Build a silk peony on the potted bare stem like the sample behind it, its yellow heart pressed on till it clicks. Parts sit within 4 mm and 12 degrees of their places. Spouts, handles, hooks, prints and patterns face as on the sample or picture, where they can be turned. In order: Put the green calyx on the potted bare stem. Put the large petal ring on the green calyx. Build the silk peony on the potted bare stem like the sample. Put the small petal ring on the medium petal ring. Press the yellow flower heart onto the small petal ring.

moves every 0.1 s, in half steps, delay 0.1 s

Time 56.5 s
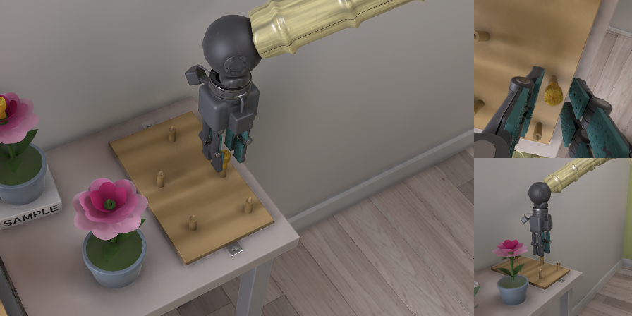C551 R508721434500600500585500552031e617612440

hold
hold
hold
R500500500500500500485
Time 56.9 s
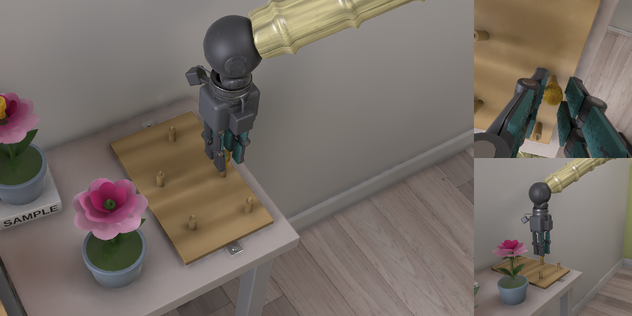C551 R508721433500600500585500552023e617612440

hold
hold
hold
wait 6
R500490500e506504502
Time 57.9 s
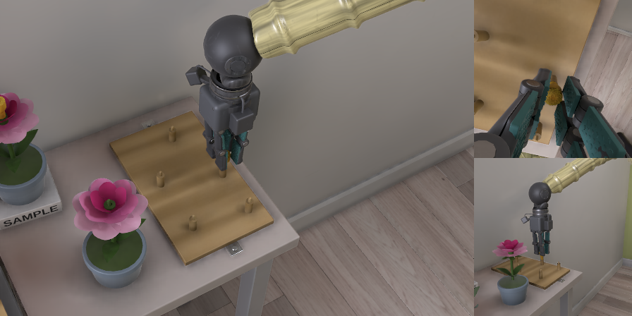C551 R508721434500600500585500552017e617612440

R500478500
R497454497
R492434491
R480426475e499474480
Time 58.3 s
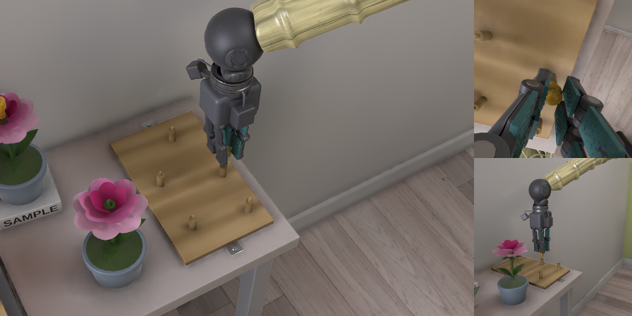C551 R508716434500600500585500552017e619611439

R464428459e480472477
R451438447e460466473
R443444438e448462468
R441448433e445464469
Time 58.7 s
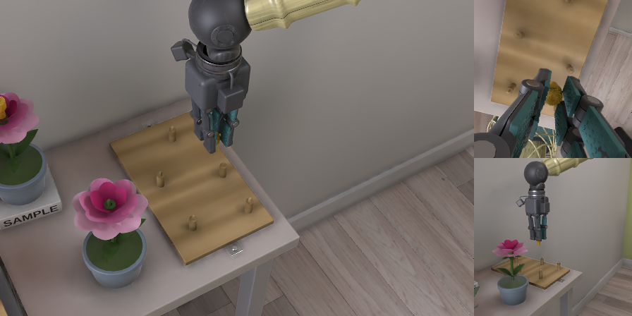C551 R501701426500600500585500552017e615605434

R443450435e446468467
R441450436e448468466
R441448436e446470464
R440452435e443472465
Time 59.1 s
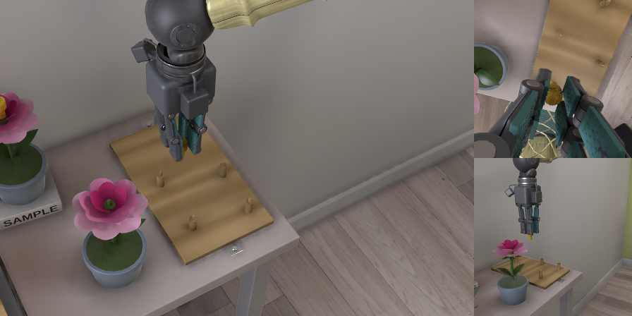C551 R491691414500600501585499552017e603597426

R437456438e441478465
R437468448e441484468
R440480459e443490475
R455492472
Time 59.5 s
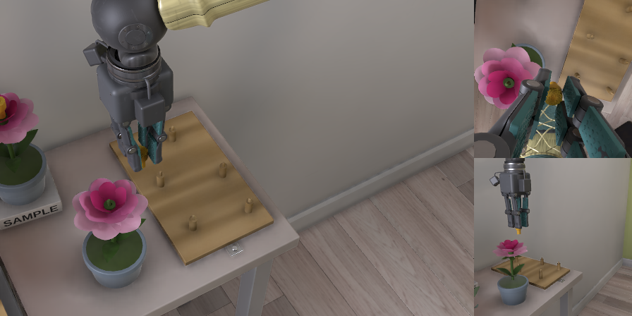C551 R476681399500600501585499552017e590592419

R472496484
R487498494
hold
hold
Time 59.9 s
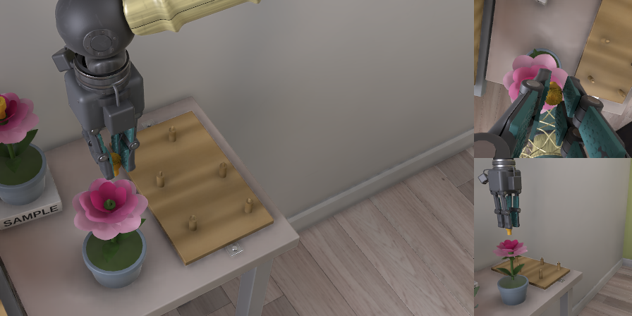C551 R469679395500600500585500552017e583591416

R501500498
hold
hold
R498502490
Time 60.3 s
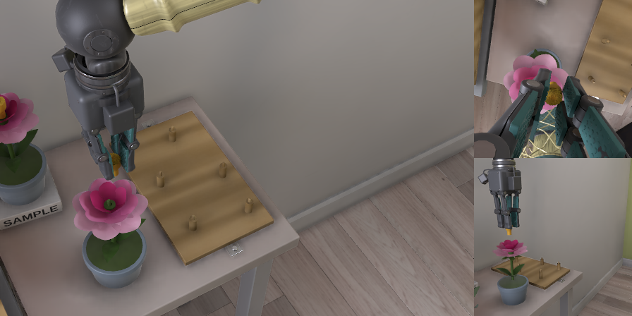C551 R469679395500600500585500552017e583591416

R497504479
R495510466
R493514462
R494518474e485502495
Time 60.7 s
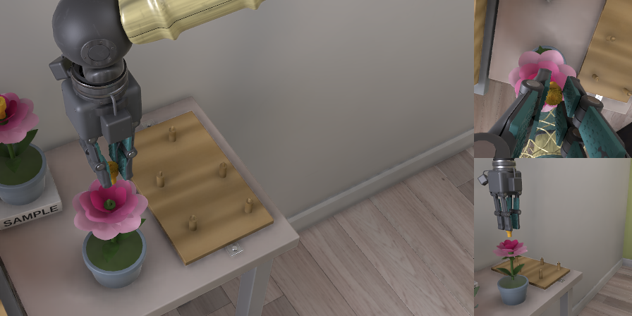C551 R468680392500600500585500552017e582590414

R496520489
R500520500
R502516501
R501514498
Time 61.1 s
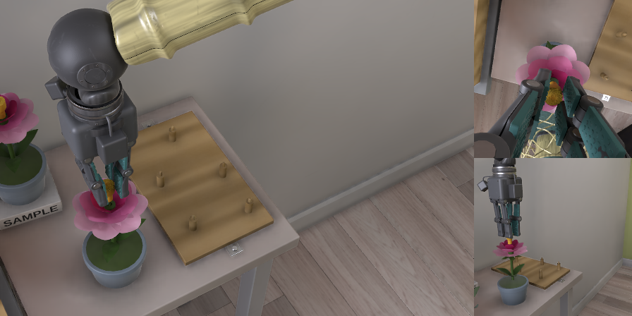C551 R467685388500600500585500552017e579590413

R500512500
R500512500
R500514500
R498518499
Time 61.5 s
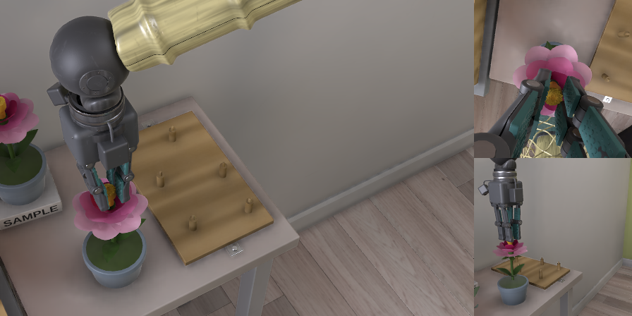C551 R467687388500600500585500552017e579590414

R498522499
hold
hold
R500510500
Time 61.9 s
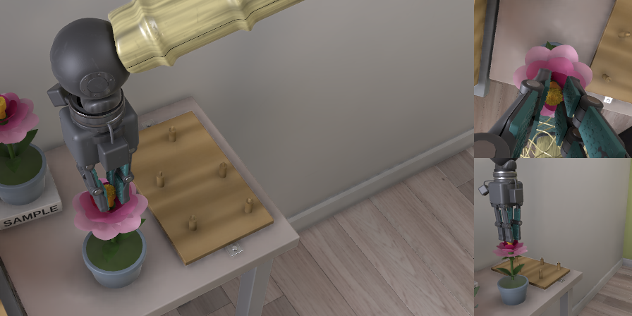C551 R467687387500600500585500552017e578590413

R500500500e503504505
R500498500
hold
hold
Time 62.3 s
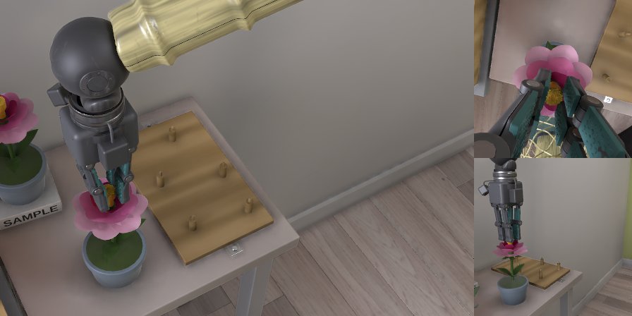C551 R467687387500600500585500552017e579591414

hold
hold
R500498500500500500517
hold
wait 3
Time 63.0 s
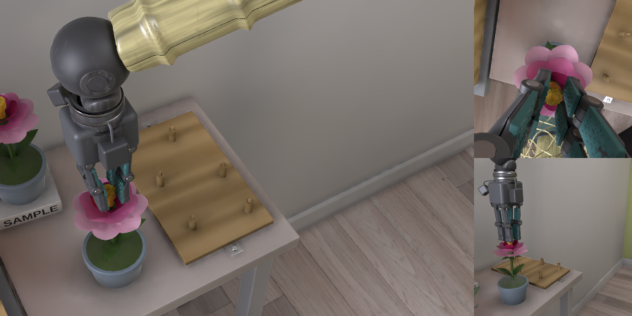C551 R467687387500600500585500552018e579591414

hold
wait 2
R500492500
R500480500
R504460501500500500503
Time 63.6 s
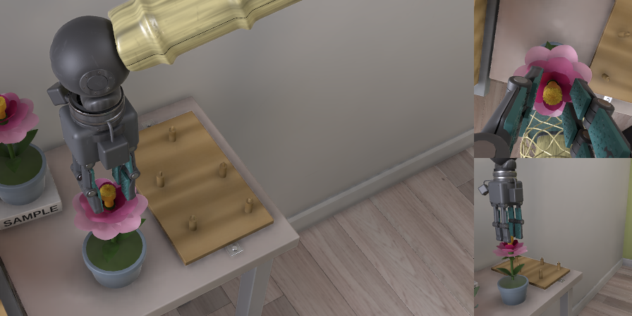C551 R467686388500600500585500552034e579591414

R515446505500500500515e528490498
R534444516e549492508
R550450527500500500511e566494512
R558458531e568496513
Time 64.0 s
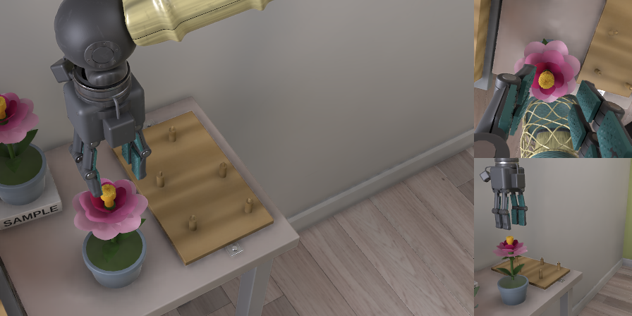C551 R471676389500600500585500552049e585589414

R553468527500500500503e560500512
R536478520e543502508
R522488511e523502504
R510496503
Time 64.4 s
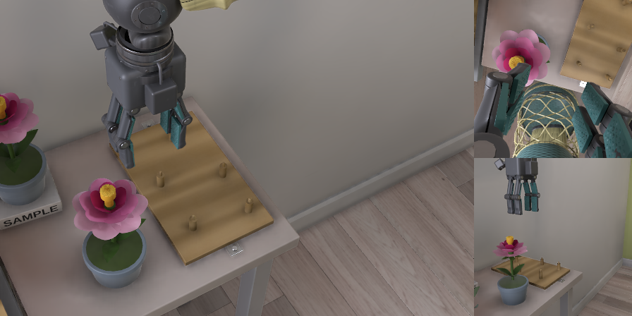C551 R481669395499600500585501552060e599589416

hold
hold
hold
hold
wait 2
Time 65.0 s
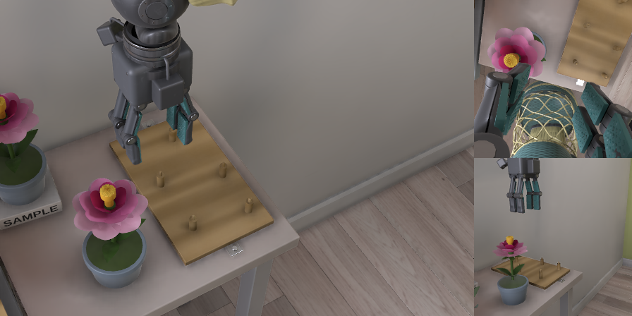C551 R483669396499600500585501552060e600589416

hold
R500498500
hold
hold
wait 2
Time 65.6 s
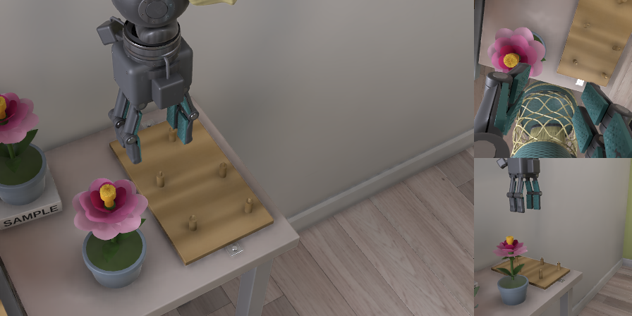C551 R483668396499600500585501552060e600589416

hold
hold
hold
hold
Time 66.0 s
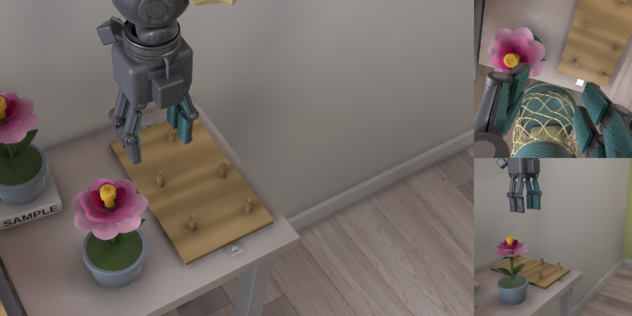C551 R483668396499600500585501552060e600589416

done
